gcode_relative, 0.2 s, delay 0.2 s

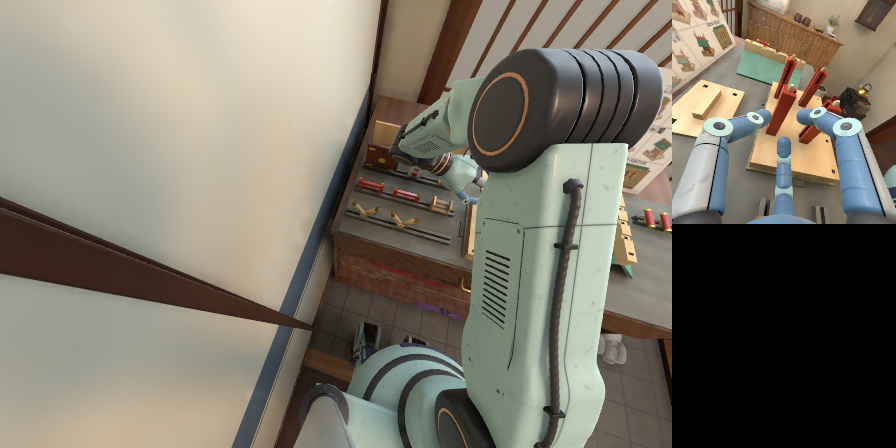R 453 -52 129, -3 -95 -31, -98 9 -17, 34, tips 0 -25 147, 22 13 147, -22 13 147. Base. Camera 30 228 641, 40 12 -91, 30 -95 0

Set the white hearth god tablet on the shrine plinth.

G91 G1 X5.5 Y13.6 Z1.1 A4.5 B-9.4 C-7.8 S18.3
M100 (thumb) 0.0 2.2 -0.6
M100 (index) -2.4 -0.9 -0.6
M100 (middle) 1.9 -1.0 -0.6
